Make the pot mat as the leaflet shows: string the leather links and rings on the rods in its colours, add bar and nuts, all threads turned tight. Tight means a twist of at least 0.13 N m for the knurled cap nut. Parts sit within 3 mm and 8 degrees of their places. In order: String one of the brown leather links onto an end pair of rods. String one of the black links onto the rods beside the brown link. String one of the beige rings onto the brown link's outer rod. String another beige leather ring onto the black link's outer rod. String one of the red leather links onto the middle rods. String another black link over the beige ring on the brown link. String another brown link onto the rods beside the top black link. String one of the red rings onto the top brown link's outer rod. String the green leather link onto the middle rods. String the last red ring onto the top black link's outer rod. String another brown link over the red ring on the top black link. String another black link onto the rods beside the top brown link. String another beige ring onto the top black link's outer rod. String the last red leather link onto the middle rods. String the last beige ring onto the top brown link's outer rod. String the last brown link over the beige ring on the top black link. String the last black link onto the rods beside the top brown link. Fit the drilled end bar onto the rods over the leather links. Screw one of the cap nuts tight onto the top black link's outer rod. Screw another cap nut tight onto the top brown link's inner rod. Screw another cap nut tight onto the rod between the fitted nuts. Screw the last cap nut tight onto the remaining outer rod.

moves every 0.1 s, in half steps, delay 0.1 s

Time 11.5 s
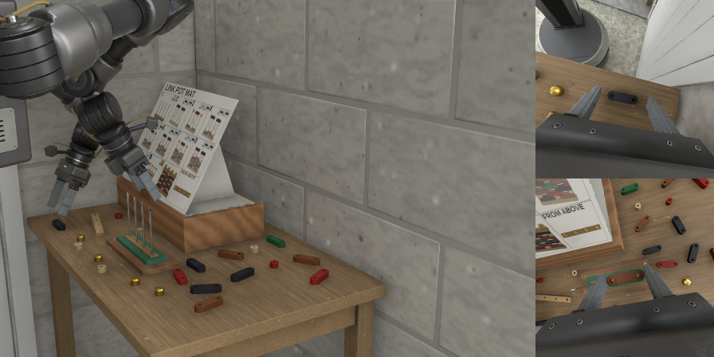C515 R432604606540588525554500416063e445499585 L360632664461588473443500582079e349532650

hold
hold
hold
hold
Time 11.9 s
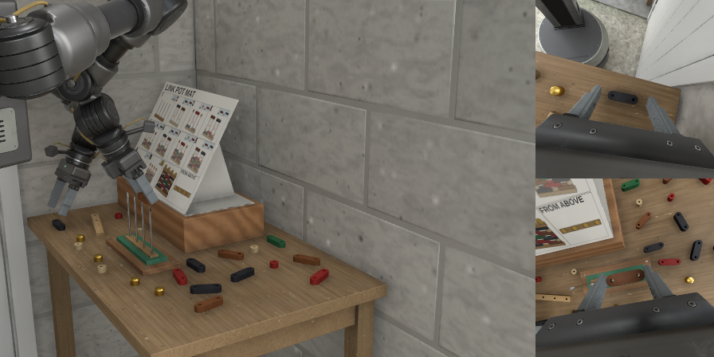C515 R432606606540588525554500416063e444499585 L360632664461588473443500582079e349532650

R500504500
R500510498500502500500
R500514498
R500514498
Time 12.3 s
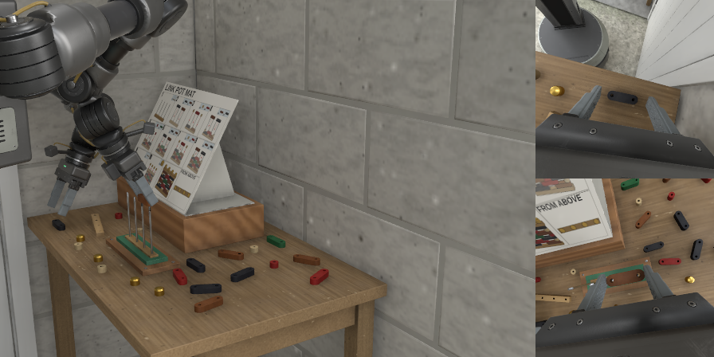C515 R432607606540588525553500415063e444500586 L360632664461588473443500582079e349532650

R500510500
hold
hold
hold
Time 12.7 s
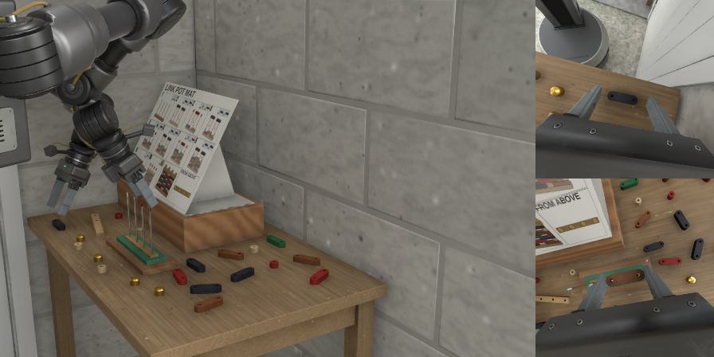C515 R432608606540588525553500415063e444502586 L360632664461588473443500582079e349532650

R500502500
R500494500
R500494502
hold
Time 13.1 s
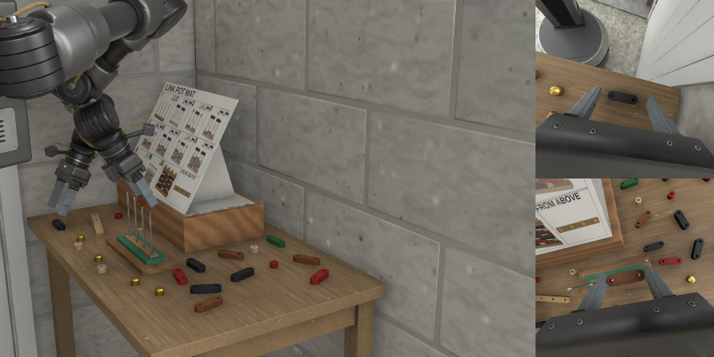C515 R432607606540588525553500415063e444501586 L360632664461588473443500582079e349532650

R498506502
R498512500
R500510500
hold
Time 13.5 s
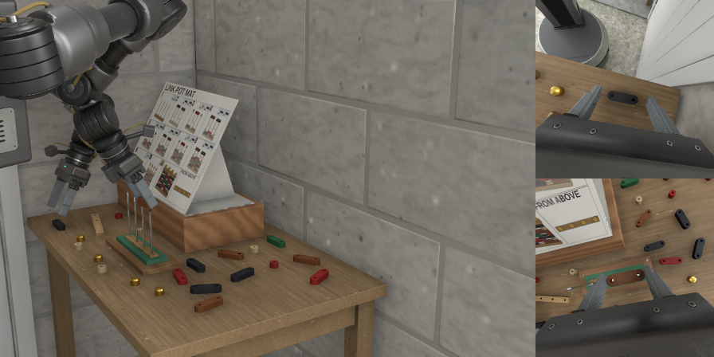C515 R432609606540588525553500415063e444502586 L360632664461588473443500582079e349532650

R500500500
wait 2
R500510500 L500516500
R500522500 L500532500
R500542500 L500542500502500500500
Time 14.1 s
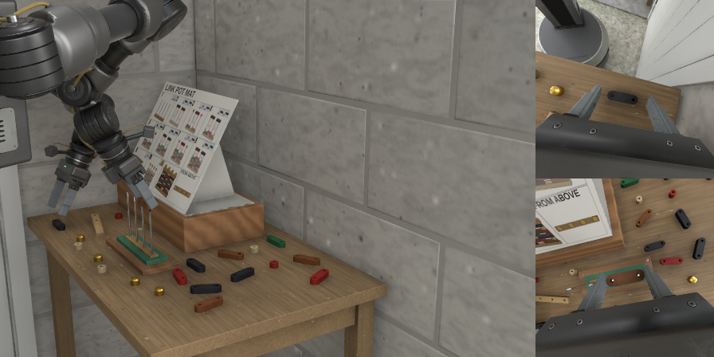C515 R432610606540588525553500415063e444504586 L360634664461588473443500582079e350535649

R500558500 L500540500e507544485
R498572500 L498532500e504540487
R500576500e506578503 L498520500
R500574498e513582496 L500508500
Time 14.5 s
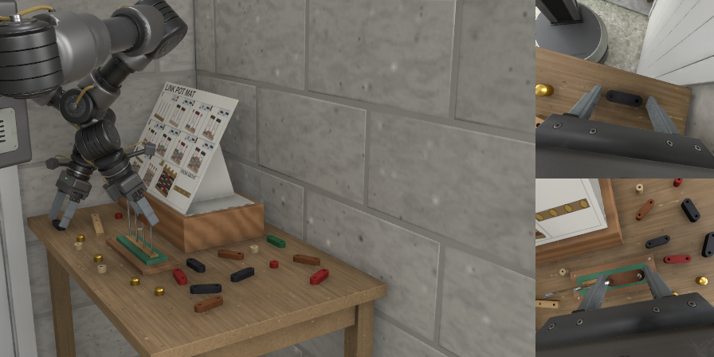C515 R432620606540588525553500415063e443513588 L360641664461588473443500582079e351541646

R500566498e511572494
R500548498
R500532500500500500512 L500500500500500500474
R498516500
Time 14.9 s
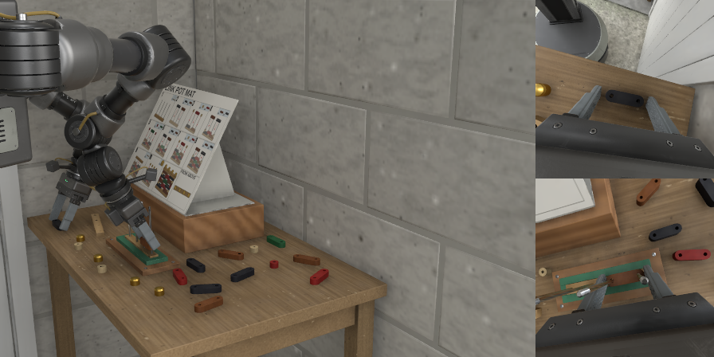C515 R432634606540588525553500415063e445528587 L360642664461588474443499582079e351542646

hold
hold
hold
hold
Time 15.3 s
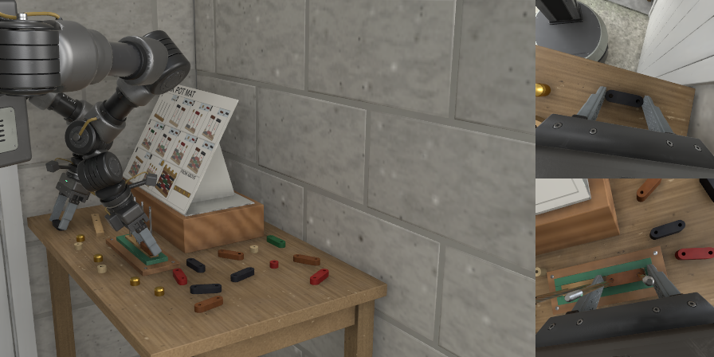C515 R432636606540588525553500415075e445529587 L360642664461588474443500582064e351543646

R498498498
R489490492
R478476486 L500496500
R470450477 L500484498500504500500
R467426470500500500460 L505468495500514500500
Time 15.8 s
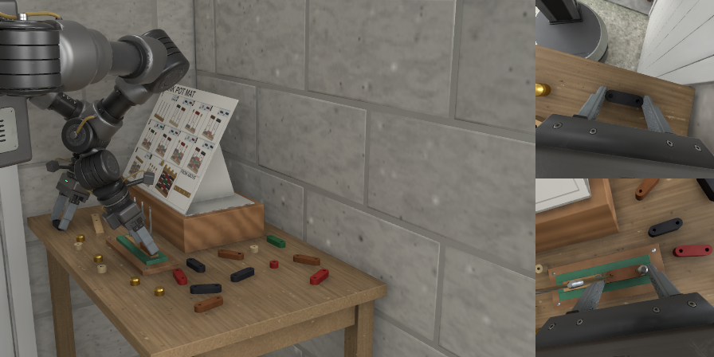C515 R429632604540588525553500415075e442526588 L360642664461588474443500582064e351541646

R476406472500500500460e472410511 L517452485500536500500e500474510
R495398479500500500460e477386504 L531444473500560500500e523426498
R528404493e513390486 L539448464500576502500
R558422506500500500474e554414467 L541454460500582502500
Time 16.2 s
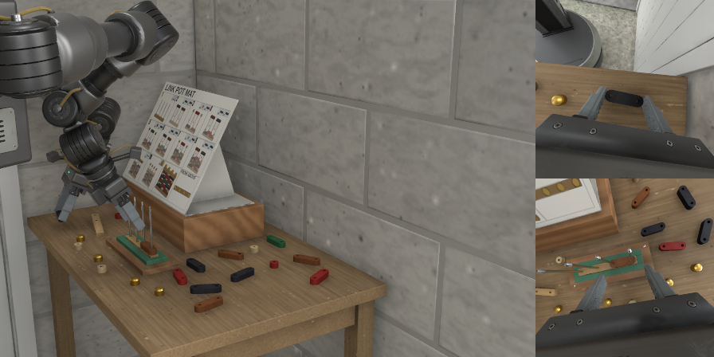C515 R425614599539588525554500416053e440506588 L364632661455588487471499596064e355528646

R584460520 L548466459500582500500
R598494535e602496448 L547470461498582500500e537458472
R601520540 L545474463498582502500e533470473
R601532540 L543476463500582502500e533466471
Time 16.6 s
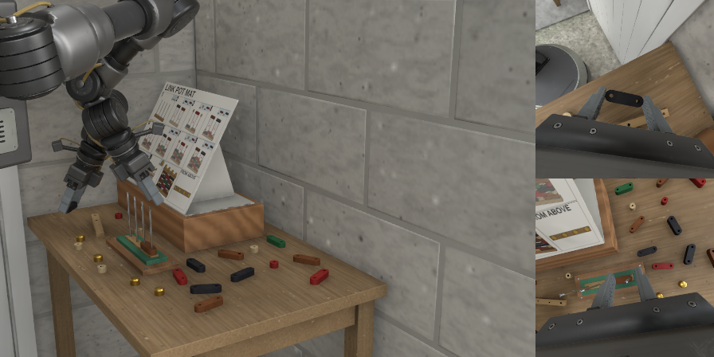C515 R442607604539588525554500416034e458503579 L373625652455588513528500596064e363519641

R598538535500500500500e582550449 L541476460502582500500
R596540533e583564441 L540476458500582500500e520470479
R598542531e577572440 L540472458500582500500e513474484
R598544531e560566443 L537472460500582500500e513468482
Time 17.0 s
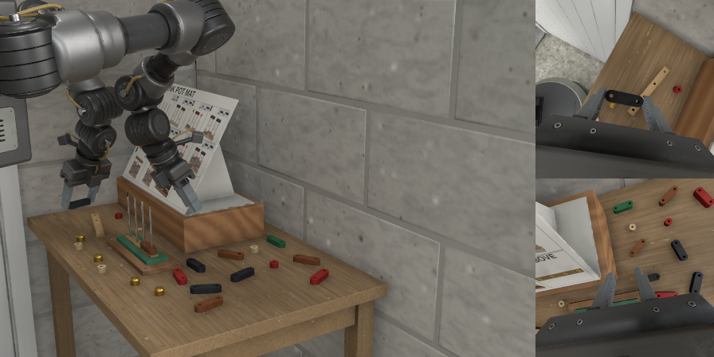C515 R462615612539589525553500415034e474514568 L382620644470588536577500564064e368513636

R599544529e544550455 L537468462500582500500e506470491
R595544526e535548459 L539468460500582500500e498474498
R589546523502498498500e526552464 L543466461500582500500e496466497
R576550519 L549466464500582500500e494464499
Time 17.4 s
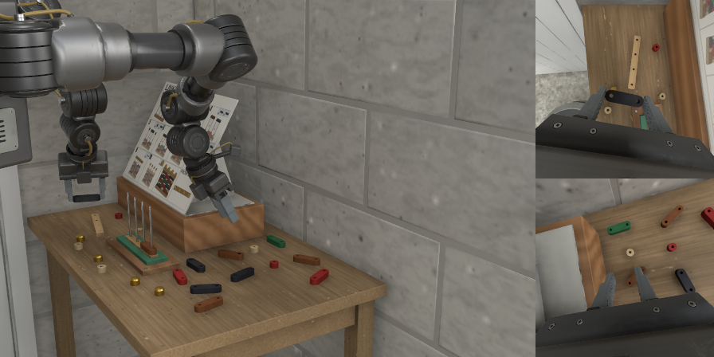C515 R482624618539589524553500415034e482525560 L390614636495588547599500511064e368506634

R553544513 L556466467500582500500e479480519
R529534509 L562466470500582500500e469484529
R507518505 L568468473498582500500e467482529
L575470474498580500500e465478528
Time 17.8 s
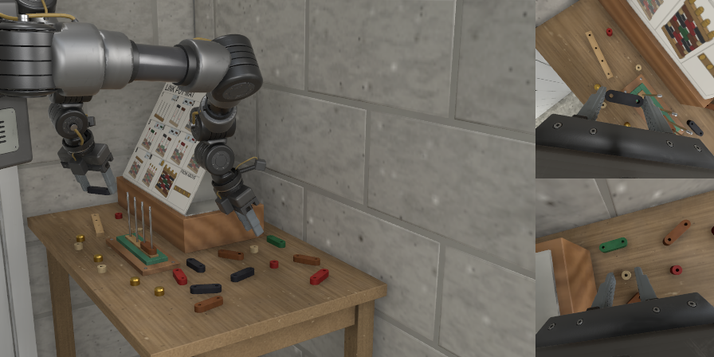C515 R492632620539588525554500416034e482530559 L402607630521588542589501454064e364502637

L579480477500572498500e472488524
L574490480500560498500e478506521
L551506486498538500500e490514512
L527518495498520500500
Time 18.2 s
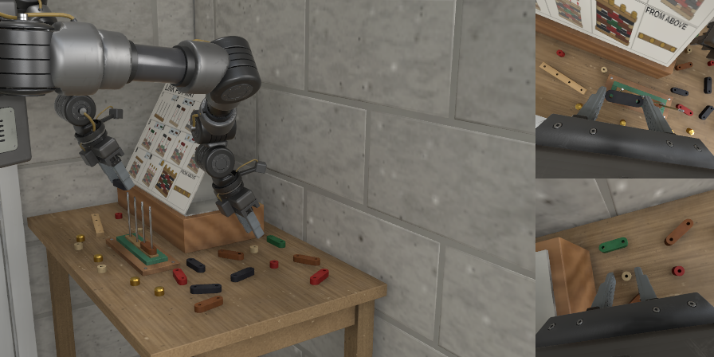C515 R492632620539588525554500416034e482530559 L417603625538588528559501419064e360501641

L511516498
hold
L500500500500500500500
hold
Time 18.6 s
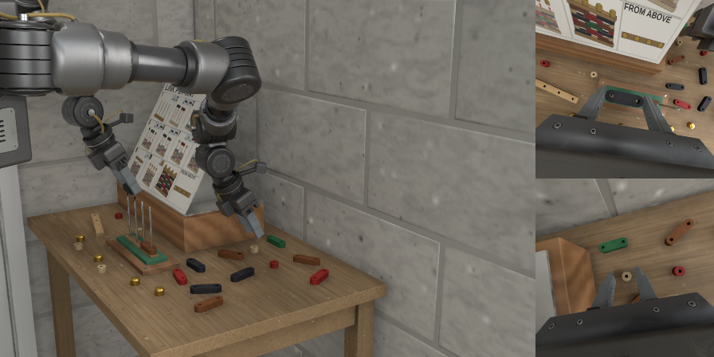C515 R492632620539588526554500416034e482530559 L419606625540588526554500416064e360503641

hold
L500504502
L498508500
L498512500
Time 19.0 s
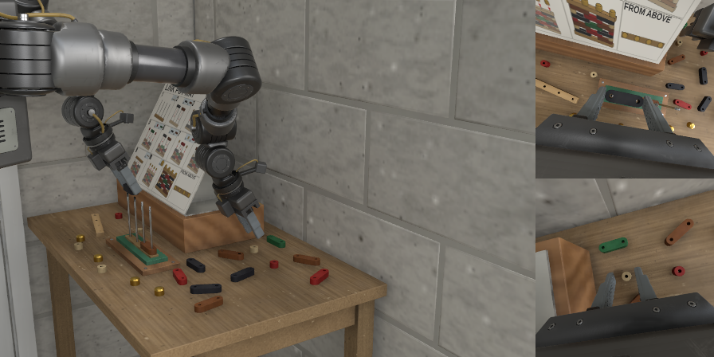C515 R492632620539588526554500416034e482530559 L419606625539588526554500416064e360503641

L500514500
L500512500
hold
hold
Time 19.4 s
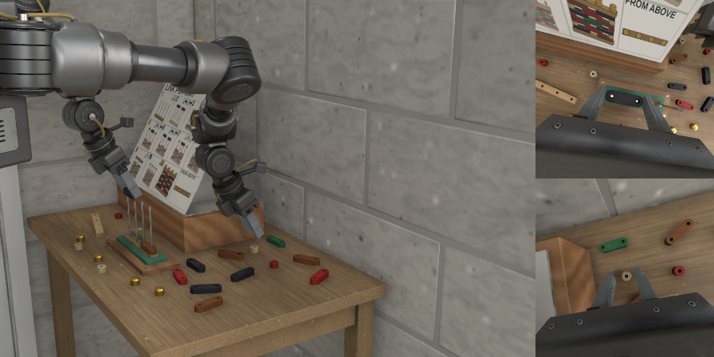C515 R492632620539588526554500416034e482530559 L419609625539588526554500416064e360506641

hold
hold
R500514500 L500508500
R500530500 L500522500
R500544500 L500542500
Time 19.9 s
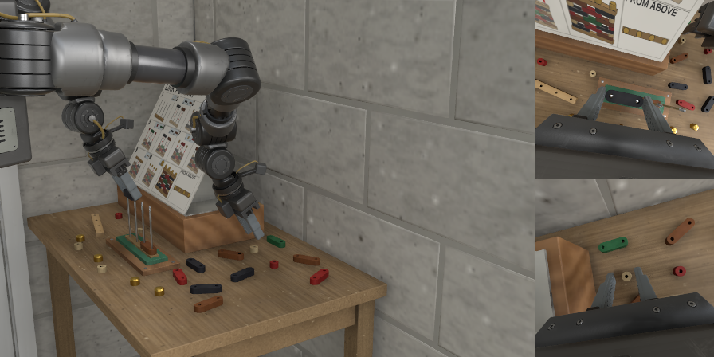C515 R492635620539588525554500416034e482532559 L419611625539588526554500416064e361507641

R500542500 L500556500e501562508
R500532500 L500570500e492584513
R500518500 L498576502
R498510500 L498576500e487586506
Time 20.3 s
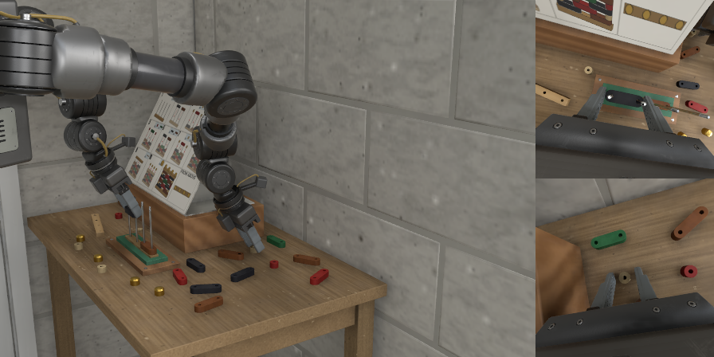C515 R492642620539588525554500416034e480537560 L419624625539589525554500416064e360522643

L500564500e485576504
L500550500e490554500
R500498500500500500475 L500532500500500498512
R500498500
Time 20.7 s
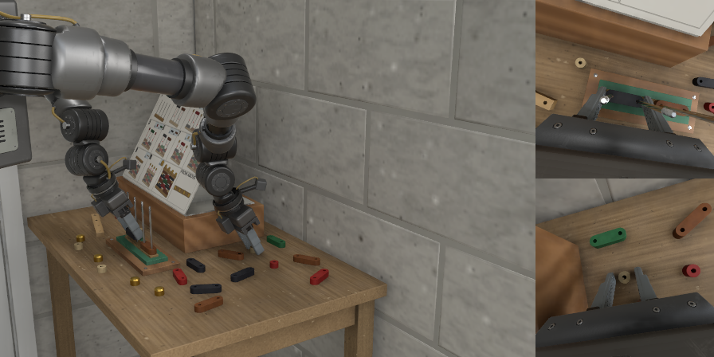C515 R492642620539588525554500416034e480538560 L419635625539588526554500416064e358533643

L498504498
L498500500
hold
hold
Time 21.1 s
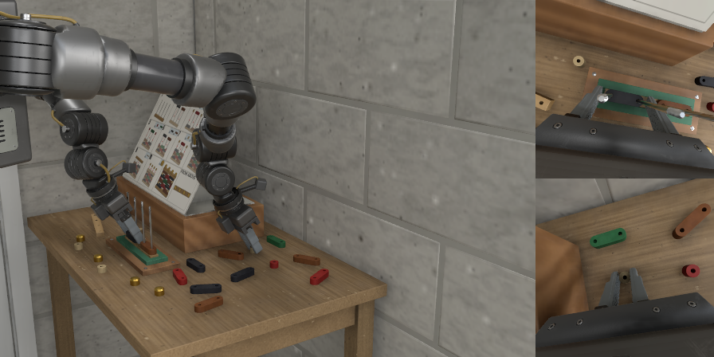C515 R492642620539588525554500416019e480538560 L419636625540588526554500416076e358534643

R500496500 L498498500
R498482500 L491492494
R492462497 L478484486500500502500
R471436491 L455470478495490505500
R448418485 L435456477490478512460
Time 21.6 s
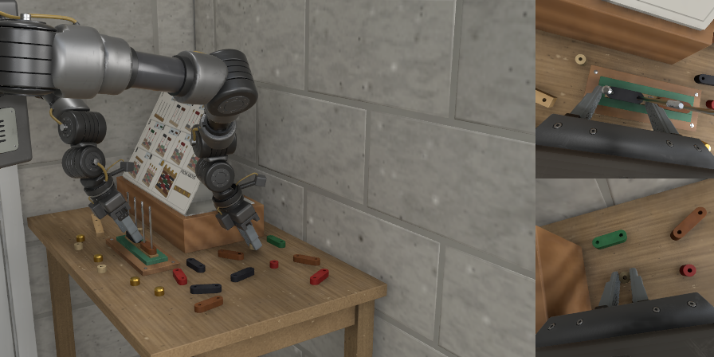C515 R491639620539588526554500416019e481535559 L417634624539588525554500416076e357533644

R425420477 L421452487484462520460
R410430470e488452520 L417454498477450527460e492454511
R402440469 L417458508471444528472e476454520
R398444468 L419458512467442527500
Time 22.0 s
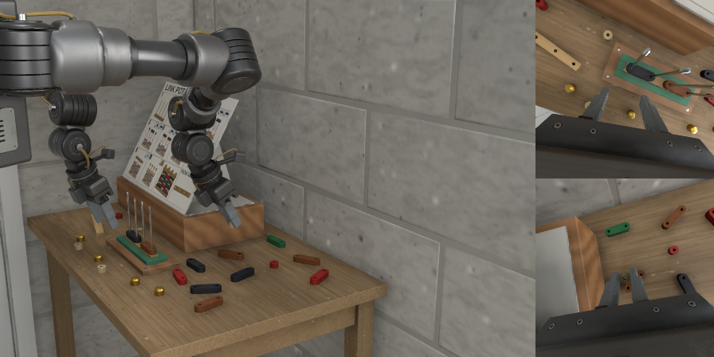C515 R475622614539588526554501416019e481522561 L401624621520596522575499434040e354523647

R396446468e452454555 L421466513468446523500
R396444470e427426569 L430476508471454517500
R394444468e406404575 L450496506478468510500
R396448466e393408571 L471514503487480506500
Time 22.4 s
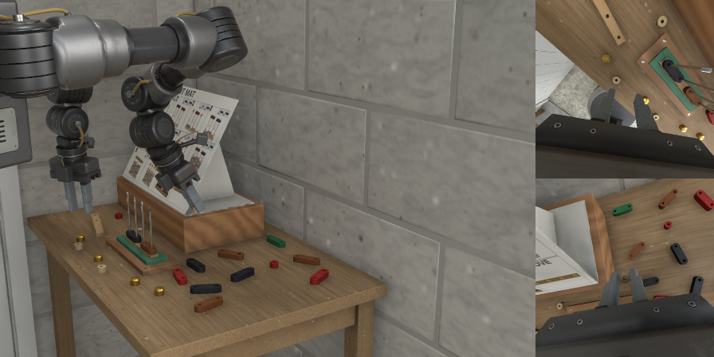C515 R455610608539588526554501416019e468509573 L386618623502600504593500464034e343520654

R406462468e395424559 L490516500493490503500
R422478470e407454547
R449500479e436486532
R471516489
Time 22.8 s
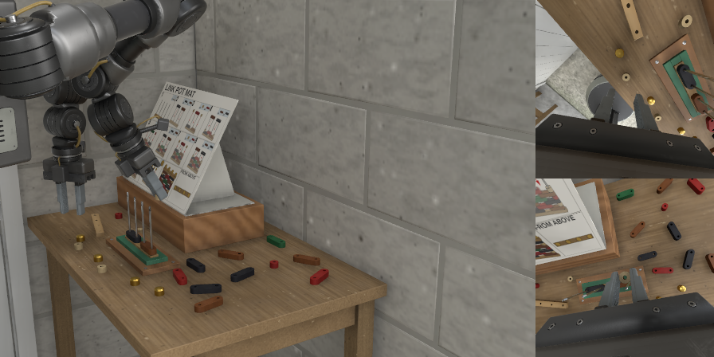C515 R437604602540588526554500416019e450499583 L384620623500600500595500470034e341522655

R489516496
hold
hold
hold
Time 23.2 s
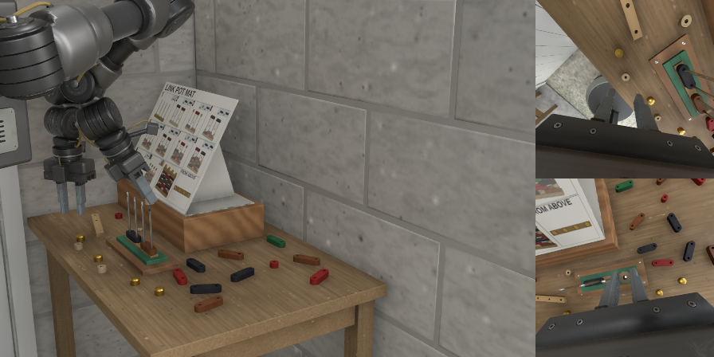C515 R435606601540588525554500416019e448501584 L384621623500600500595500470034e341522655

L498500500
hold
L500500500
hold
hold
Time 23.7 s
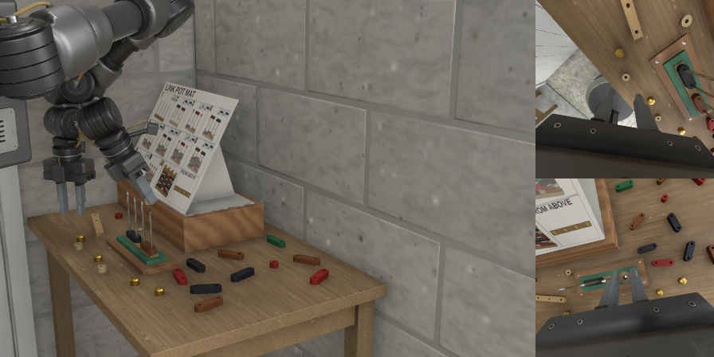C515 R435606601539588525554500416019e448501584 L384621623500600500595500470034e341522655

R500504500
R500508500
R500512500
R500514500
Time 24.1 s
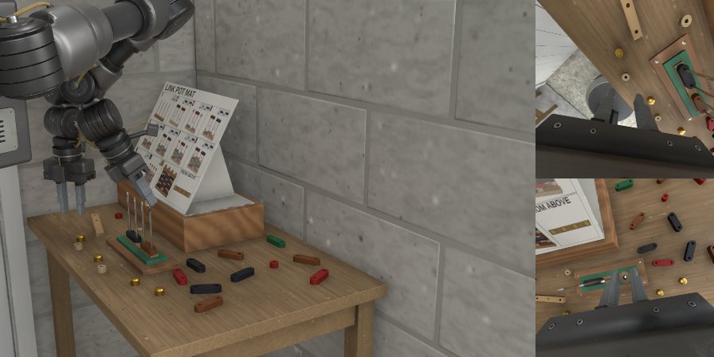C515 R435607601539588525554500416019e448502584 L384621623500600500595500470034e341522655

R500510500
hold
R500500498
hold
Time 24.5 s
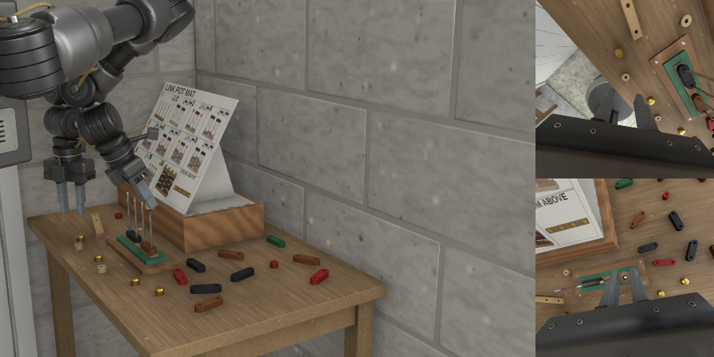C515 R435609601539588525554500416019e448503585 L384621623500600500595500470034e341522655

hold
R500514500
R500530500
R500554500
